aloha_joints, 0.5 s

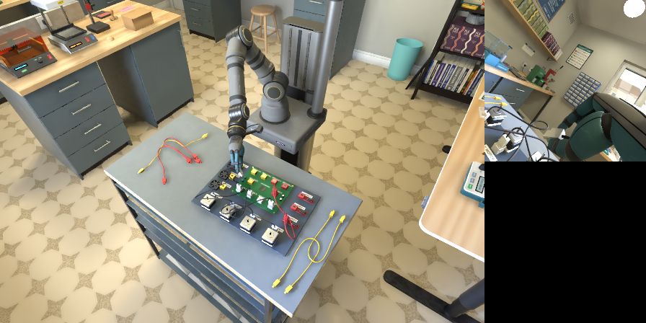R joints -114 -33 -96 126 -11 -18 -14, 530 166 1012, 44 42 -79, 77 28 58, 6, tips 15 26 104, 13 51 105, 5 38 53. Torso joints 506. Base. Camera 1014 614 1758, -51 -45 -73, -62 78 -5
[-1.991, -0.582, -1.682, 2.203, -0.189, -0.322, -0.240, 0.08, 0.015, 0.026, 0.104, 0.013, 0.051, 0.105, 0.005, 0.038, 0.053, 0.506, 0.000, 0.000, 0.000]

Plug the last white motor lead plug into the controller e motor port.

[-2.061, -0.715, -1.655, 2.083, -0.455, -0.072, -0.402, 0.00, 0.015, 0.039, 0.100, 0.015, 0.039, 0.101, 0.005, 0.038, 0.053, 0.506, 0.000, 0.000, 0.000]
